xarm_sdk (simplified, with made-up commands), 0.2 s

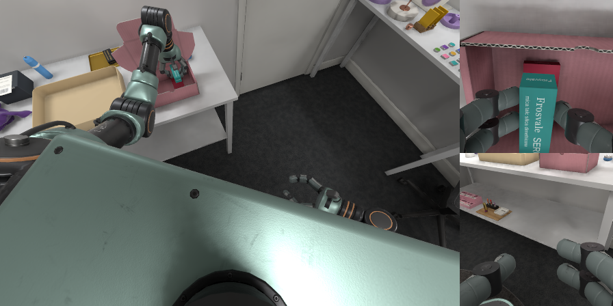R 278 -147 96, 24 91 -35, 97 -26 0, 35, tips 0 -26 146, 12 25 147, -12 25 147. L 620 423 114, 12 9 -99, -63 77 0, 24, tips 0 21 145, 12 -20 147, -12 -20 146. Base. Head 17 68. Camera 107 17 680, 36 11 -92, 29 -96 0
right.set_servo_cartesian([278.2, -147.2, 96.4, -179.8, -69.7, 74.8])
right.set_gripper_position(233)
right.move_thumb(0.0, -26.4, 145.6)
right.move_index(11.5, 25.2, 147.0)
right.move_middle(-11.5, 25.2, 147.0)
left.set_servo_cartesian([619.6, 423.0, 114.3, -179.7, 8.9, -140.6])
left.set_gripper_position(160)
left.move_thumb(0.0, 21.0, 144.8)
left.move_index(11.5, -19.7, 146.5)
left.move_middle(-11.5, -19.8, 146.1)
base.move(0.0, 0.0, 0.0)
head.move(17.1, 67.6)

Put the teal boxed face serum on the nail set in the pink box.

right.set_servo_cartesian([278.5, -147.1, 96.3, -179.9, -69.7, 74.8])
right.move_thumb(0.0, -26.7, 145.7)
right.move_index(11.5, 25.4, 147.1)
right.move_middle(-11.5, 25.4, 147.1)
left.set_servo_cartesian([632.8, 434.1, 91.6, -179.7, 9.0, -140.6])
left.set_gripper_position(62)
left.move_thumb(0.0, 14.3, 142.7)
left.move_index(11.5, -13.0, 144.6)
left.move_middle(-11.5, -13.3, 144.2)
base.move(0.1, 0.2, 0.0)
